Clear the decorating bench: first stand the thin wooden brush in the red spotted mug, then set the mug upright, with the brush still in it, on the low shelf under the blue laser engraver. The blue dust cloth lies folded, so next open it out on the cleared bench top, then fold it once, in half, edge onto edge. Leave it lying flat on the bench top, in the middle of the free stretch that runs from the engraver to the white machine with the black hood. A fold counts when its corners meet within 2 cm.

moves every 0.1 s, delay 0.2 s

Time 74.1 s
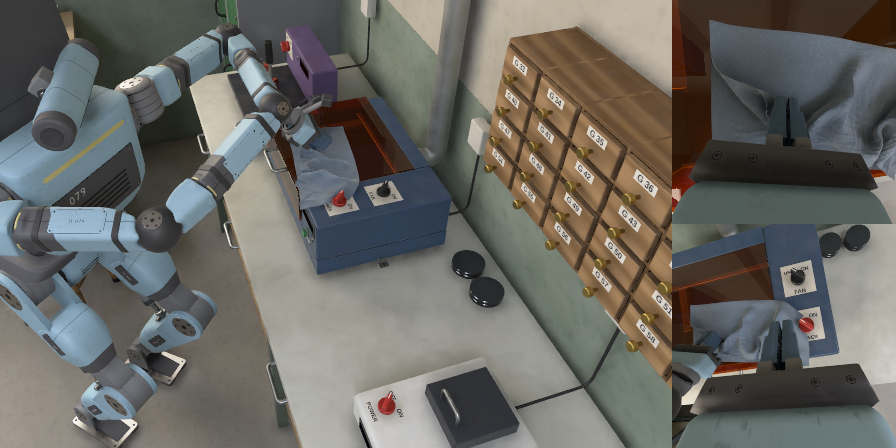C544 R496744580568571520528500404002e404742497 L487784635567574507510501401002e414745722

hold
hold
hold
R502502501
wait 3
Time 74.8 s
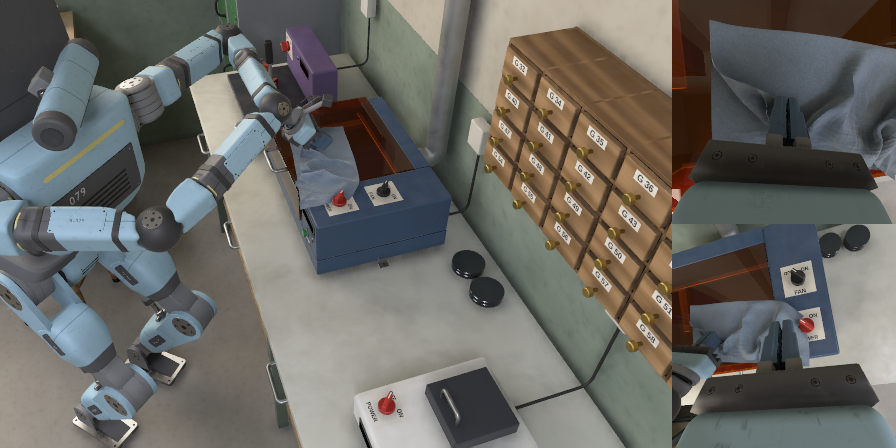C544 R496744580568571520528500404002e404742498 L487784635567574507510501401002e414745722

R498505503500501500505
R495512506500502499508
R492520510500503498500
R488527513500504498512
R486530515501504498500
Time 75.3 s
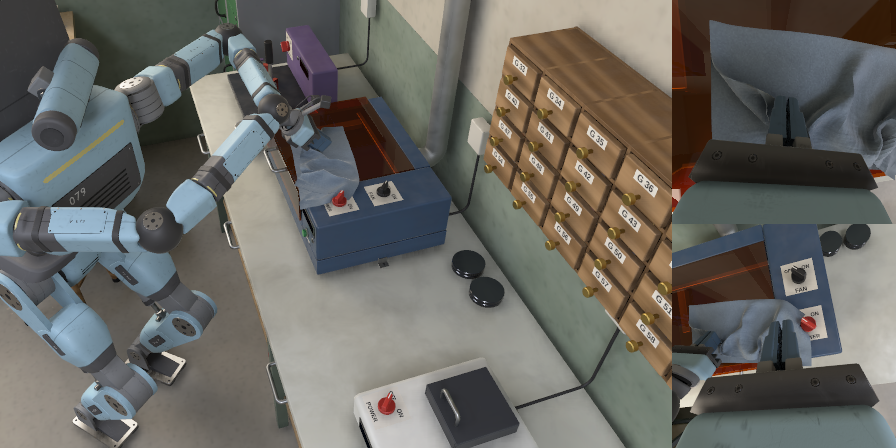C544 R494747582569570519526500403010e404745497 L487784635567574507510500401002e414745722

R486532515501504498505e500504498
R486532515500505498500
R486531515500505498505
R485531516501504498500
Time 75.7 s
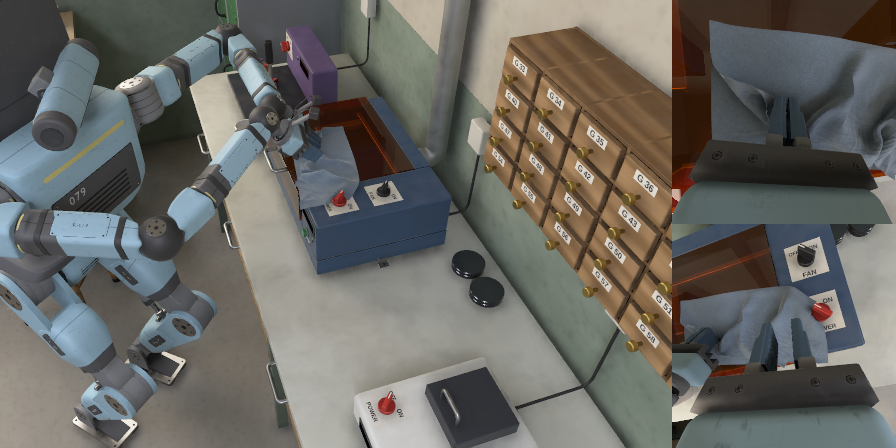C544 R488761588573567515520500402020e404749497 L487784635567574508510501401002e414745722

R487529514500504499500
R490522511500504499500
R493514508
R498507503
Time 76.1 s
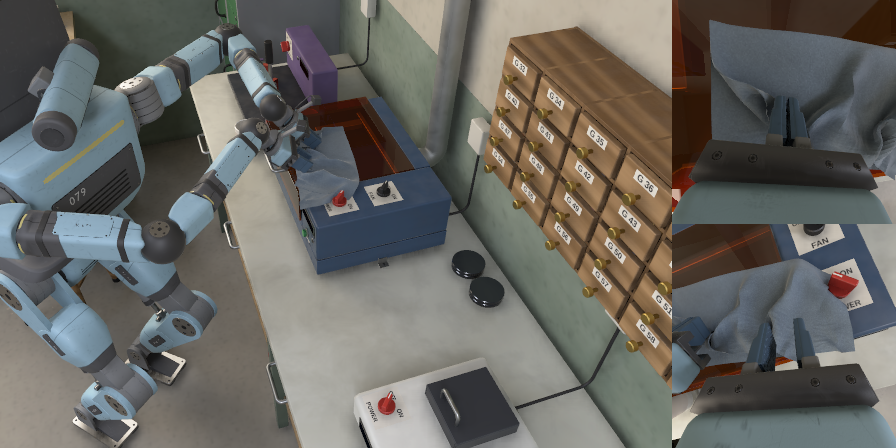C544 R481774594575565510513500401025e404755500 L487784635567574508510501401002e414745722

R501503500500500500503
R501501500
hold
hold
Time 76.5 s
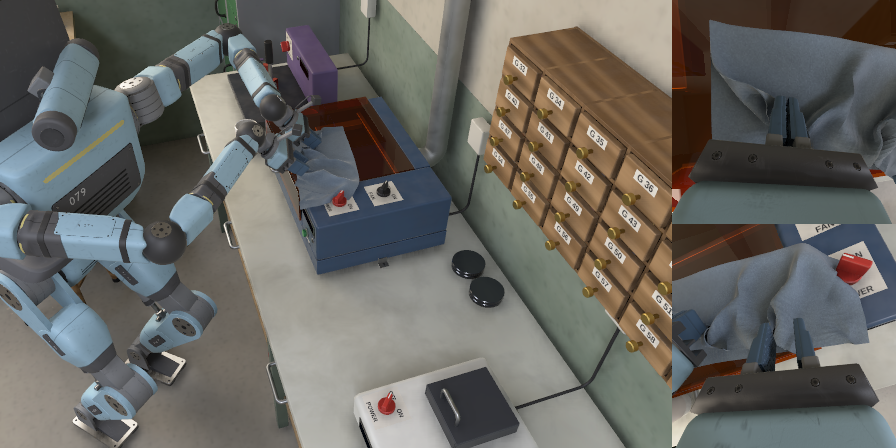C544 R480776595576564509512500401025e404755501 L487784635567574507510501401002e414745722

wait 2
R501502501
R501505500
R501506500
R501506500
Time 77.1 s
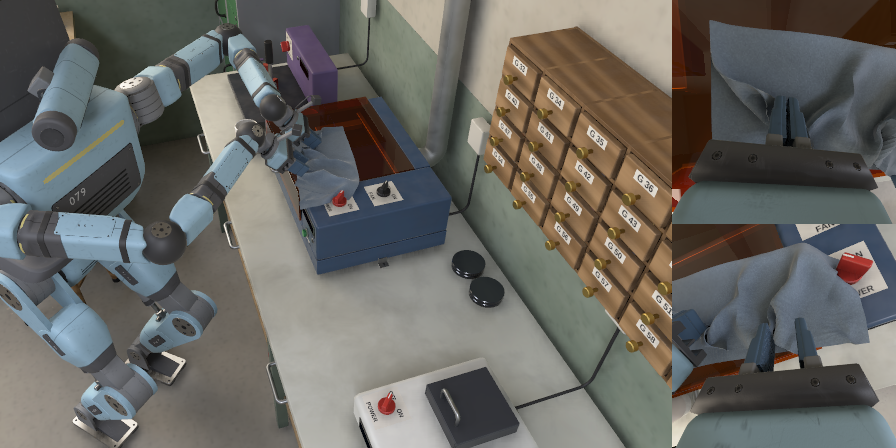C544 R480777596576564509512500401028e404756501 L487784635567574507510501401002e414745722

R501507501
R501507500
R501506500
R501506500
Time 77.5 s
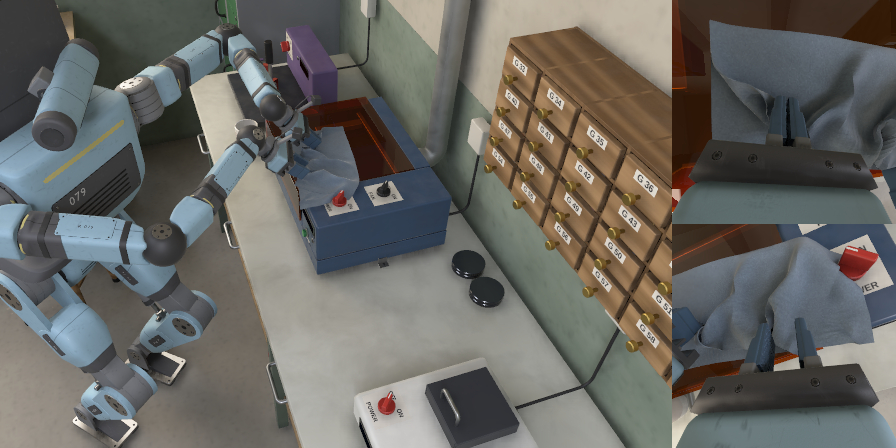C544 R480779595576564509512500401028e403757500 L487784635567574507510501401002e414745722

R501506501
R501506500
R501507500
R501507500
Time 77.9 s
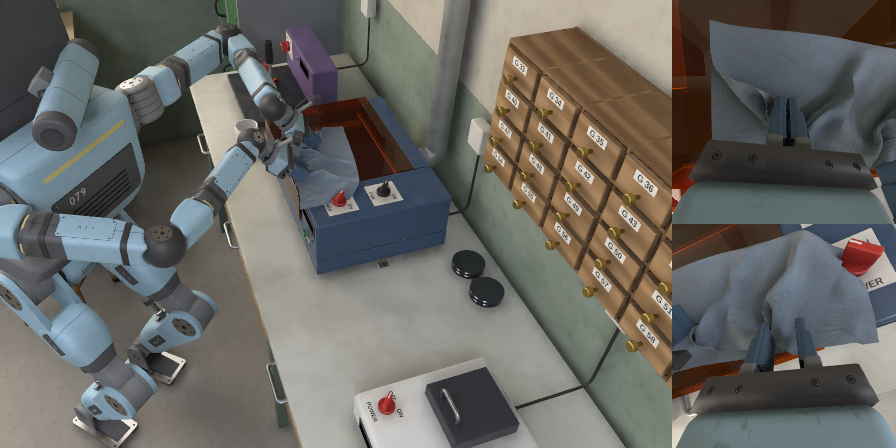C544 R480782595576564509512500401028e403758500 L487784635567574507510501401002e414745722

R501506501
R501506501
R500506501
R500507500500501501497
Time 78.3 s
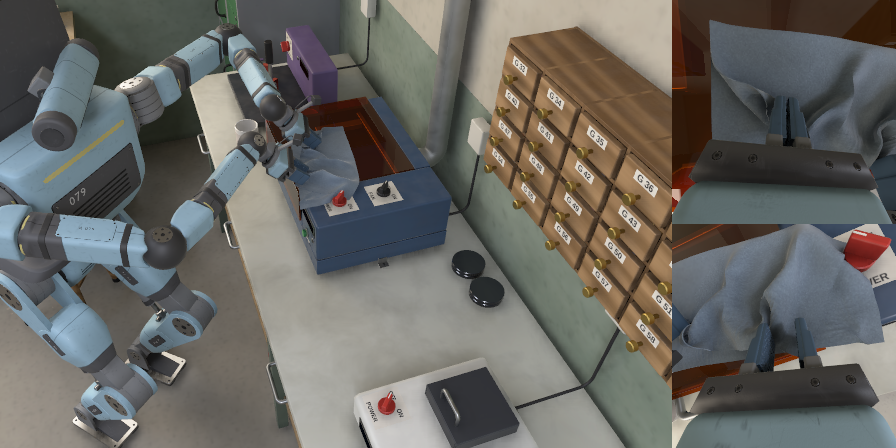C544 R480784595576564509512500401028e403760501 L487784635567574507510501401002e414745722

R502501500500500501500 L501501500500500500500
hold
hold
R500501500
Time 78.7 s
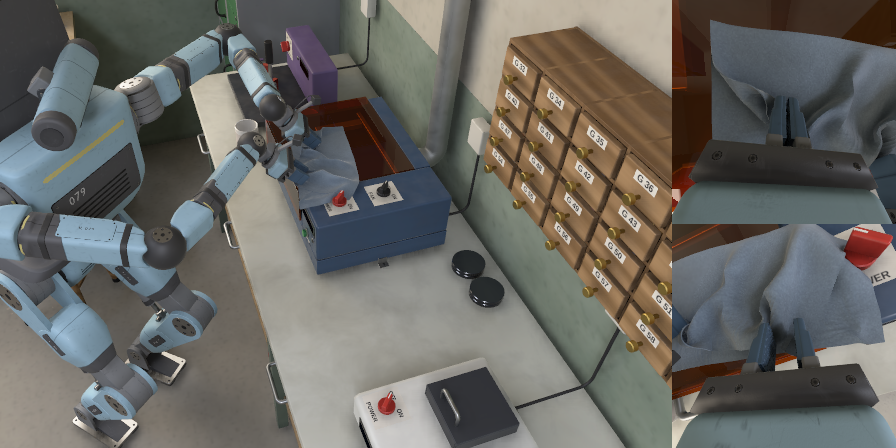C544 R480784595576564509512500401025e403760500 L487784635567574507511500401002e414745722

hold
hold
R500502500499501500503
R500503500499501500495
R500503499
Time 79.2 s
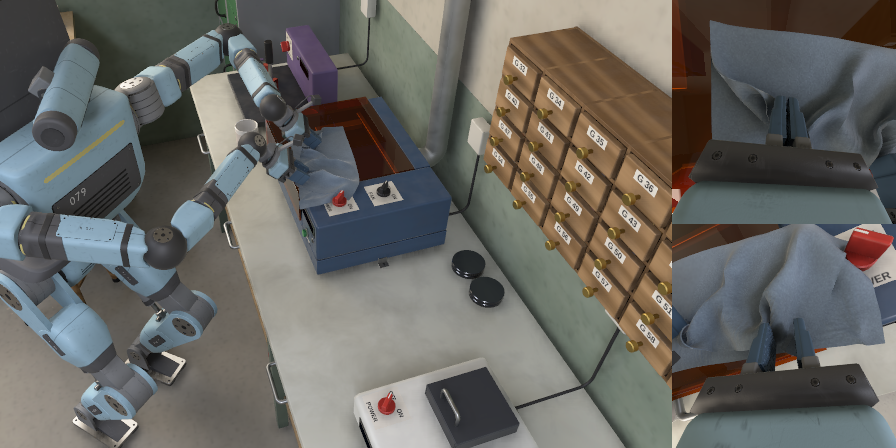C544 R480784595576564508511500401025e403760501 L487784635567574508511501401002e414745722

R501503497500500501490
R501503496500500501490
R501503496500500500491
R502503495
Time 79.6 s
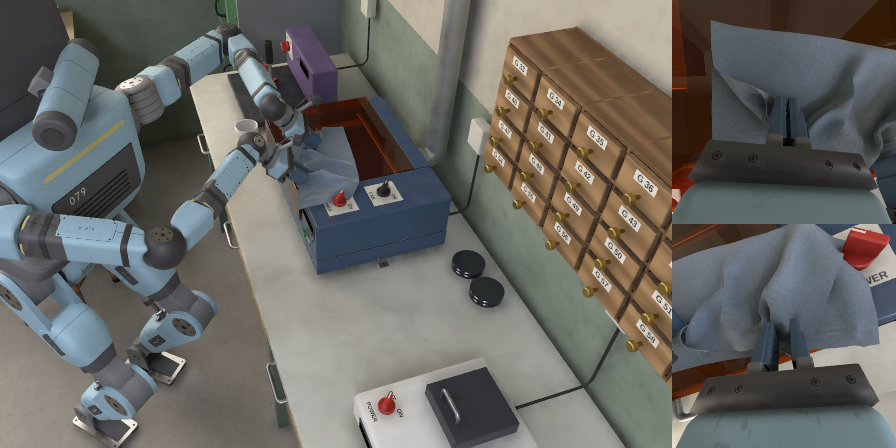C544 R480784595576565508511500401016e403760500 L487784635567574508511501401002e414745722

R502503495500500501495
R502503495
R501503496
hold
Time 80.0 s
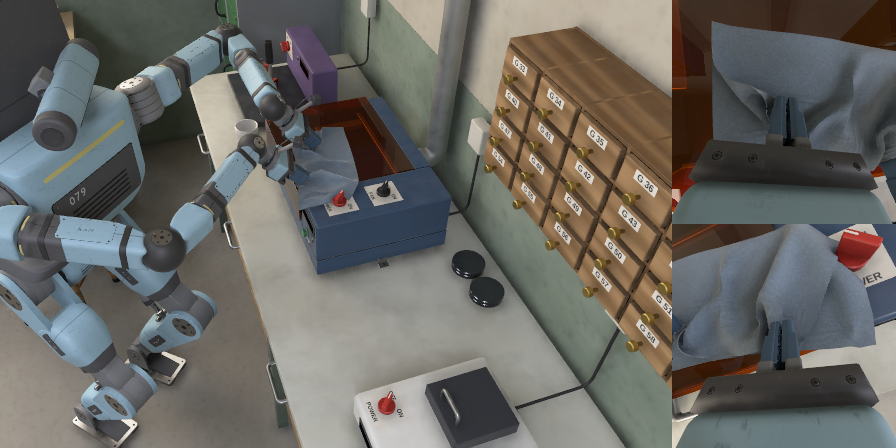C544 R480784593576565509511500401002e403760498 L487784635567574507511501401002e414745722

hold
hold
R502499498500499500500
R503494497500498501500
R505485495499497501500
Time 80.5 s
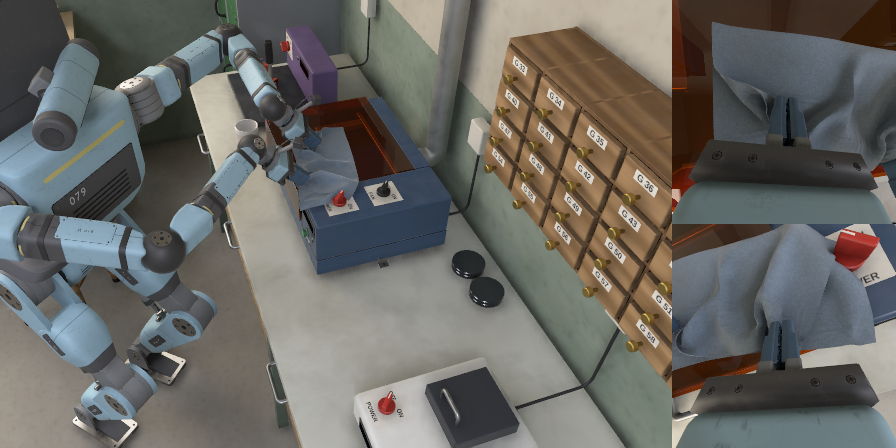C544 R480784592576565509512500401002e403760497 L487784635567574507510500401002e414745722

R505478494499496501500
R506474494500495501500
R506476494500495501500
R505482495500496501500
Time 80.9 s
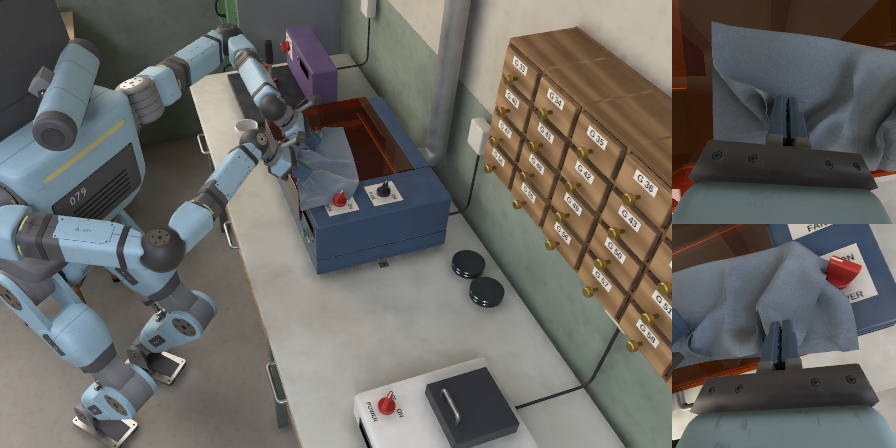C544 R482775590574566513518500402002e403755495 L487784635567574507511500401002e414745722

R503489497500497501500
R501495498
hold
hold
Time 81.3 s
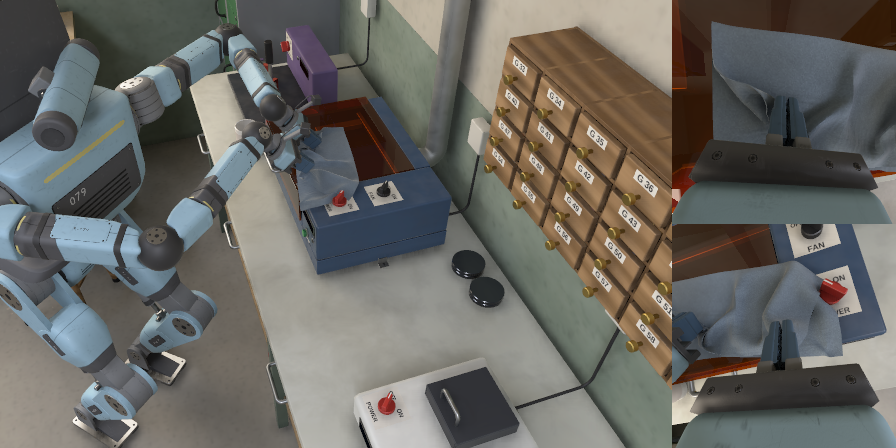C544 R484770588572567516522500402002e403752493 L487784635567574507511501401002e414745722

hold
R503494499 L500493502
R506486497 L500482504
R509476493500499499500 L500468506
R511468491500499498500 L500456508
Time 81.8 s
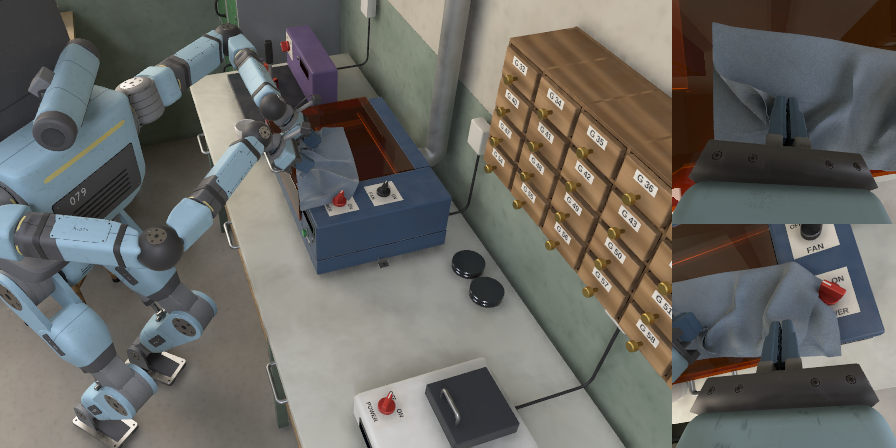C544 R485768587572567516522500402002e404751493 L487782635567574508510501401002e413745722

R513465489501499498500 L500452508
R514465490501499498500 L500452508500500501500
R514465489500499498500 L500452508
R512464489500499498500 L499452507
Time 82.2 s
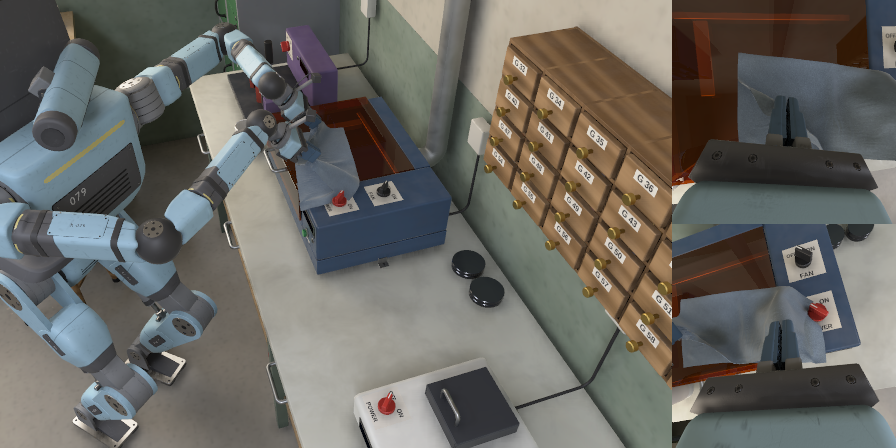C544 R490754583574565518523500403002e404743492 L487763639567574507510500401002e411744723

R509464486501499497500 L497453503500500499500
R507465484501499497500 L495455498
R504465480501499497500 L493457492500500499500
R500466478501498497500 L490459488500500499500
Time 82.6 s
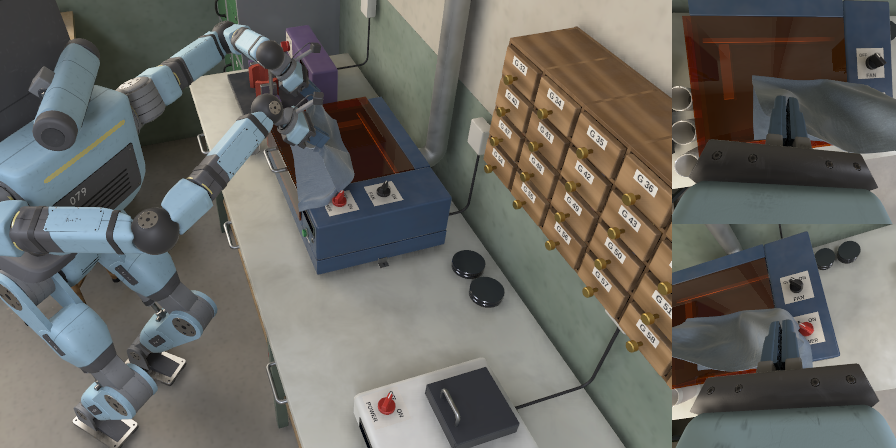C544 R495738578576562520525500403002e403736491 L486742641567574507510500401002e415742721

R496466475501497497500 L487461482500500498500e519481485
R493466472501497497500 L485462476500500497500e520475483
R490466469501497496500 L483464470500499497500
R488468466501497496500 L482467466501499497500
